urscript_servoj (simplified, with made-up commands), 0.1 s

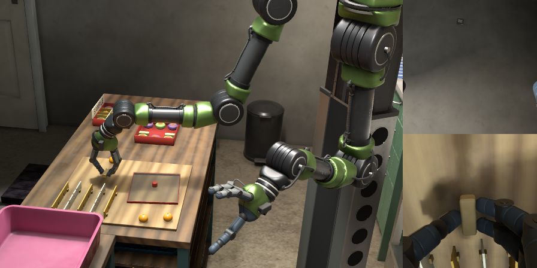R joints 14 15 80 -12 -56 -161, 605 -373 53, 0 0 -100, -87 50 0, 13, tips 0 -17 145, 12 14 146, -12 13 147. L joints 20 -15 135 0 -69 0, 532 384 334, 94 34 0, 0 0 -100, 126, tips 0 75 145, 12 -74 147, -12 -74 147. Torso joints 679. Base. Camera 946 1251 1023, -35 -82 -45, -92 38 3
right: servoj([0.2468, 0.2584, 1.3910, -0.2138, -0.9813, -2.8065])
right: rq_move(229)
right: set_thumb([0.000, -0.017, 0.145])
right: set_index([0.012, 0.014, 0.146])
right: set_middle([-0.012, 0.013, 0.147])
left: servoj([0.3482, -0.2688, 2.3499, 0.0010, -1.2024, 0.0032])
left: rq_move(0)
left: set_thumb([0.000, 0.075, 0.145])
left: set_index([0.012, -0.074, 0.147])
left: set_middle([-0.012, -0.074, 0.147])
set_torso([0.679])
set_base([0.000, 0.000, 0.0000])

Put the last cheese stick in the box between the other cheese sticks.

right: servoj([0.3370, 0.1978, 1.5314, -0.2727, -1.0844, -2.7149])
right: rq_move(255)
right: set_thumb([0.000, -0.013, 0.144])
right: set_index([0.012, 0.012, 0.146])
right: set_middle([-0.012, 0.010, 0.145])
left: servoj([0.3476, -0.2694, 2.3508, 0.0002, -1.2027, 0.0033])
set_base([0.000, 0.000, -0.0004])
